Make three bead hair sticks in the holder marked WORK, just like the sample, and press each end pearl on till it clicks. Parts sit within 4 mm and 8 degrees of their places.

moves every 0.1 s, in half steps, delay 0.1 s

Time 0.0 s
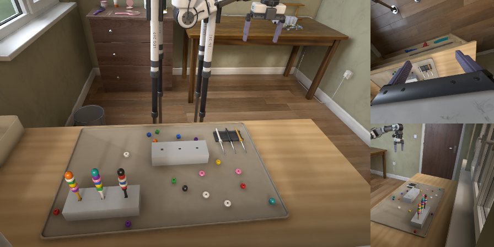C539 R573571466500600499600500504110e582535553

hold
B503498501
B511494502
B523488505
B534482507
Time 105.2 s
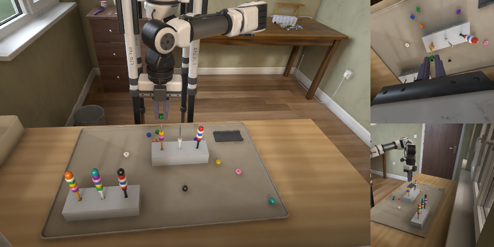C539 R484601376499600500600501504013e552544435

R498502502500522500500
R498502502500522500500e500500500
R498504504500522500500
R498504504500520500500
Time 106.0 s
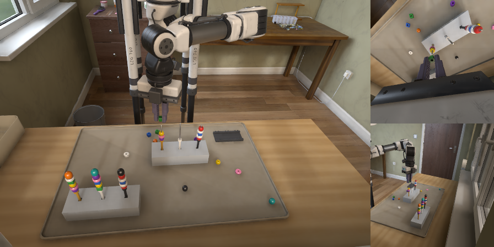C539 R484605377499600500598501479013e553547435

R500524500
R500520500
R500524498
R502528494e500508496
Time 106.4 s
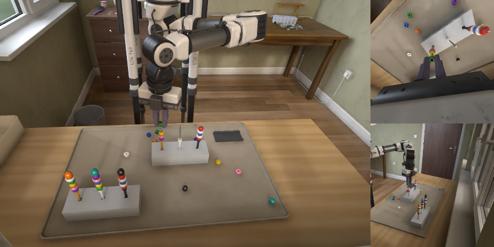C539 R484610377499600500598501479013e553550434

R502524494
R500518496
R500512498
R500506498500500500518
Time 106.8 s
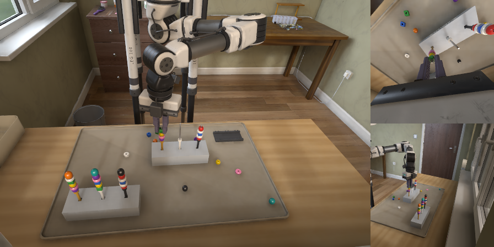C539 R484615376499600500598501479013e553552433

hold
hold
hold
hold
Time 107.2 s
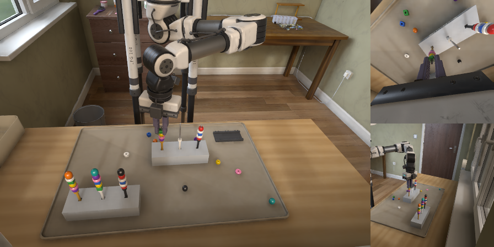C539 R484615376499600500598501479013e553552433

hold
hold
hold
hold
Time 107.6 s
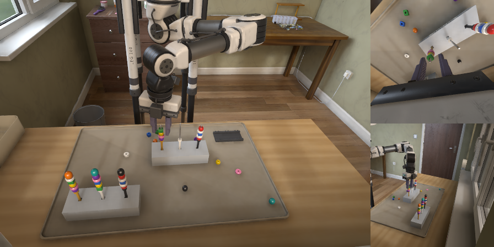C539 R484615376499600500598501479031e553552433

R496492486500500500503
R488488472
R466502470500496500500
R446524477500492500500e467504454
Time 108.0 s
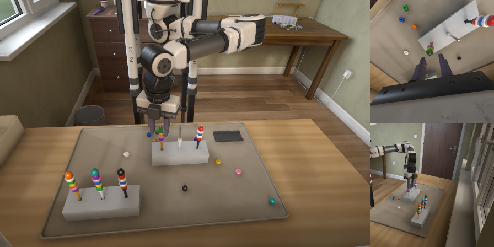C539 R482614372499600500598501479031e551552431

R434544499500490500500
R428556517498488500500
R424560527498486500500
R426556529500488500500e460518458
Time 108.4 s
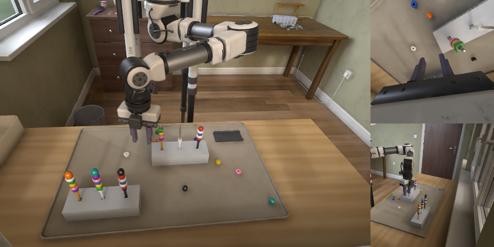C539 R467624373499600500599501487034e544555421

R434548525500490500500
R448542519500490500500
R468534512
R486526506
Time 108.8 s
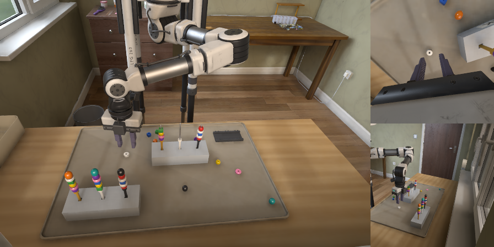C539 R454634377499600500600501496034e536559413

R494512502
hold
R500500500
hold
R500502500
R500518498
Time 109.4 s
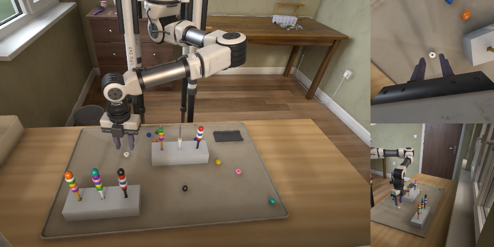C539 R453636378499600500600501496034e535562411

R500532496
R502536498
R502530500
R500518500e498502498
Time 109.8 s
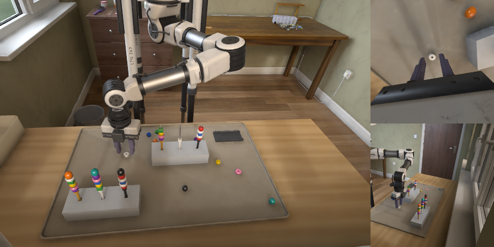C539 R453642377499600500600501496034e534565411

R498508500
hold
hold
R500500500500500500465
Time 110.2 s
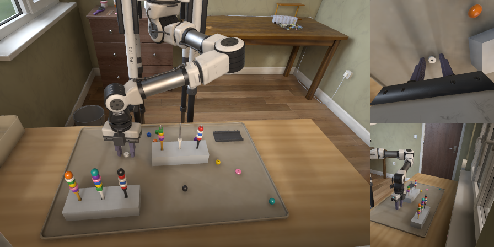C539 R453644377499600500600501496034e534565410

hold
hold
hold
hold
hold
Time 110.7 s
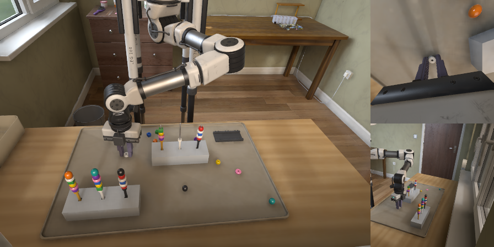C539 R453644377499600500600501496018e534565410

R502496500
R504482500
R506464500
R516444498500496500500
R530428496500494500500
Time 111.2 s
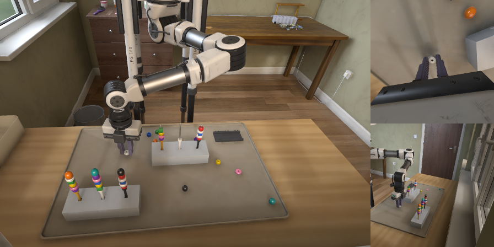C539 R454641377499600500600501496018e535564411

R544420497500492500500e534454536
R552418497500492500500e536452542
R558420497500492500500e535456546
R560422497502490500500
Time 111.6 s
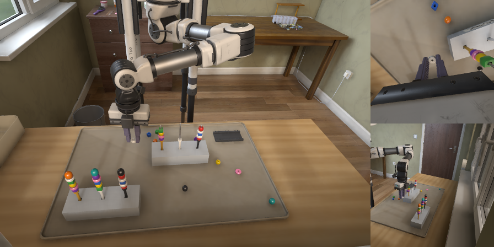C539 R461626377499600500600501500018e542555419

R562426497502490500500
R562430497500490500500
R556440497500490500500
R548454497500492500500e518474536
